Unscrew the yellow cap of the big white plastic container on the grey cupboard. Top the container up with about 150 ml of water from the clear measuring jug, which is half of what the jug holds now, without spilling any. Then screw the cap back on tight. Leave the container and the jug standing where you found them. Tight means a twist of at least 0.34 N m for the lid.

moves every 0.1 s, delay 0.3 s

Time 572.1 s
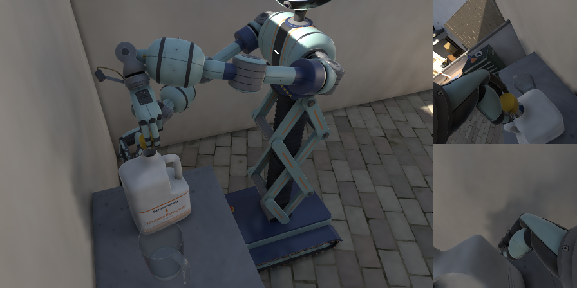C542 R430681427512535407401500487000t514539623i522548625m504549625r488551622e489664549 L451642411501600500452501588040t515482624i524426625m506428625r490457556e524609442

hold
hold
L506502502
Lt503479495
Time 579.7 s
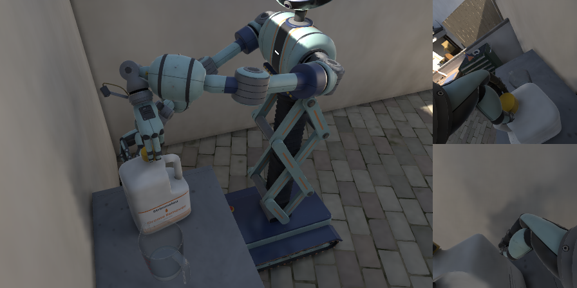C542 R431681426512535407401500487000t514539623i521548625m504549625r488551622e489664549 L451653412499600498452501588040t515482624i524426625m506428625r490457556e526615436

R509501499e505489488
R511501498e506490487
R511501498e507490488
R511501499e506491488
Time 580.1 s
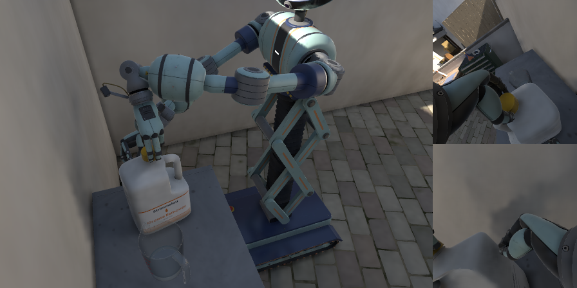C542 R432681424512535407401500487000t514539623i521548625m504549625r488551622e489662546 L451653412499600498452501588040t515482624i524426625m506428625r490457556e526615436

R511501500e506493489
R511500500
R512500499
R509501505t502509497i500498498m500498499 L505501501
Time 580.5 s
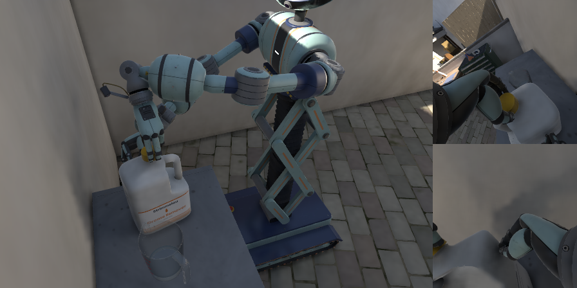C542 R433681422512535407401500487000t514539623i521549625m504549625r488551622e490660544 L451653412499600498452501588040t515482624i524426625m506428625r490457556e526615436

Rt504519492i499491495m501495497
Rt505529485i499486492m501492496
Rm501492496 Lt499479495
Rt505526486
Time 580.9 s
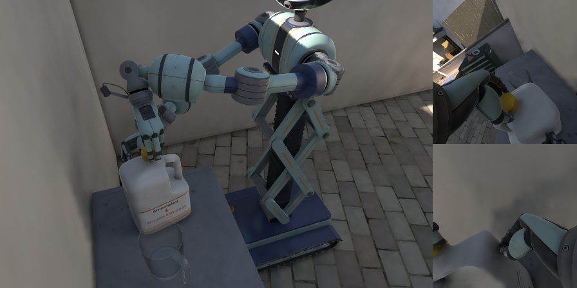C542 R433681422512535407401500487000t513541623i522547625m504549624r488551622e490660544 L451653412499600498452501588040t515482624i524426625m506428625r490457556e526615436

Rt506524486i504486492m500492495
Rt505519490i504489495m500494497 L504501501500503500500
Rt504510494i505494498m500496498 L503501501501515500500
Rt503501499i506499501m501499500 L503501500501528499500
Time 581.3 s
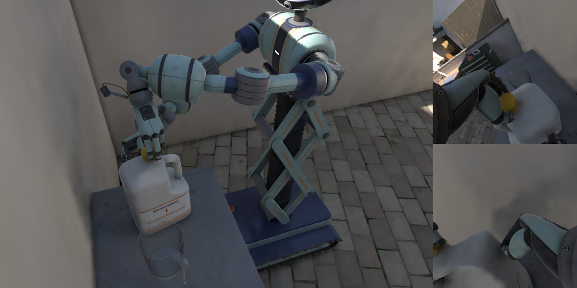C542 R433681422512535407401500487000t511545621i517550624m504550625r488551622e491660544 L451653412499600498452501588040t515482624i524426625m506428625r490457556e526615436

Rt500493501i501504502m500501500 L502501499501536499500
L502501499501542499500
L502501500500546500500e524504476
Rt501507498i499495498m500497499 L502502500500547500500
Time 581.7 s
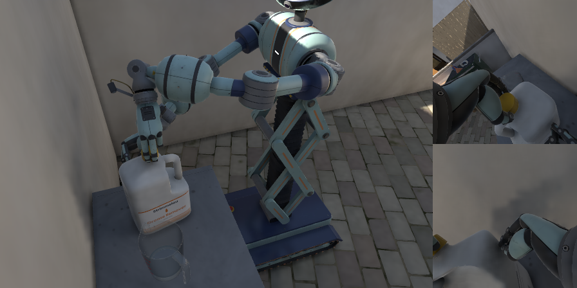C542 R433681422512535407401500487000t513544620i523551626m504550625r488551622e490660544 L451653411500600500486500599040t514482624i524426625m506428625r490457556e534614427

Rt503521492i498487494m501493497 L502502500500548500500
Rt501491503i499501500m500501501 L502502500500548500500e520513483
Rt500491504 L503502500500548500500
Rt500492503 L503502499500546500500
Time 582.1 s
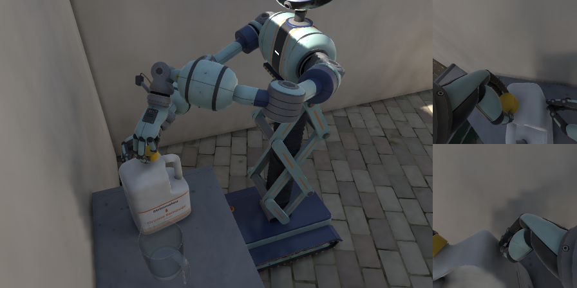C542 R433681422512535407401500487000t514545620i523550625m503550625r488551622e490660544 L451653411500600499553501585040t514482624i524426625m506427625r490457556e549616414

Rt500498501i500501501 L503502499500544500500
Rt500500501i500499500m501500500 L503502499500542500500t501480496m500510497e494511500
Rt501501501 L503502498500540500500
Rm500499500 L503502498500540500500
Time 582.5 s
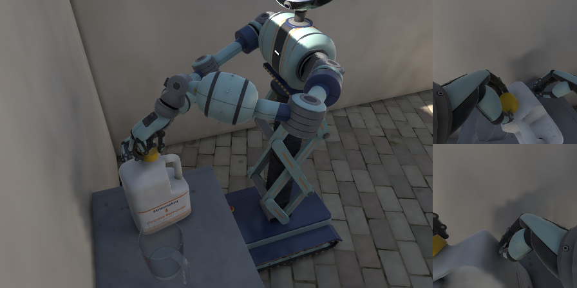C542 R433681422512535407401500487000t514537623i522554626m503551626r488551622e490660544 L451653411500600499595500532040t514481624i524426625m506427625r490457556e558621408

Rt501502501i499499500 L503502499500540500500
Rt501503501 L503502499500538500500
Rt501503500 L504502499500534500500
Rt502510497i499492497m501497498 L505502500500532499500
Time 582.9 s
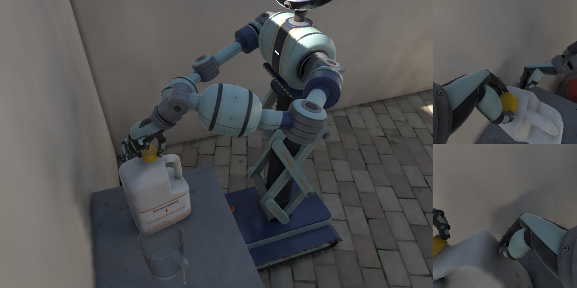C542 R433681422512535407401500487000t514539624i522552626m504551626r488551622e490660544 L451653411500600499596500473040t516481624i524425625m506427625r490457556e556625408

Rt502514494i499490496m501496497 L505502500500528499500
Rt502509497i499493497m501497498 L505502500500516500500
Rt501502499i500497499m500499500
Rt501501499i500498499 L506502500
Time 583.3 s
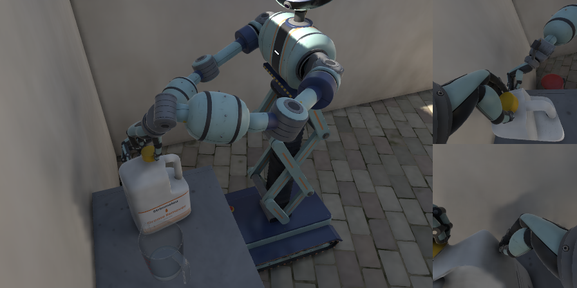C542 R433681422512535407401500487000t514542624i521550626m504550625r488551622e490660544 L451653411500600500573500431040t516480624i524424625m506426625r490457556e544626415

hold
hold
L505502501t500487498i499509499m500509498
L504501501500499499500t500496500i500503500m500503500
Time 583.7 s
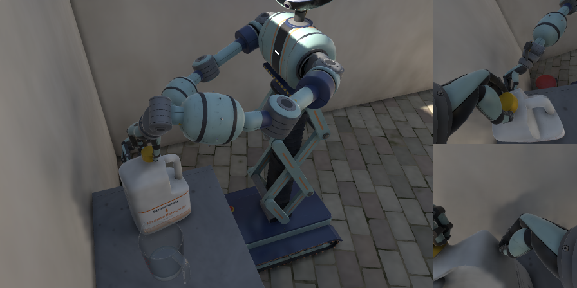C542 R433681422512535407401500487000t514541624i521551625m504550625r488551622e490660544 L451653411499600500570501428040t515480624i524424625m506426625r490457556e543626416

L504501501500498499500t500501500i500499500m500499500
L504501501500497500500
Li500499500m500499500
L504501501500496500500t500501500i500499500m500499500
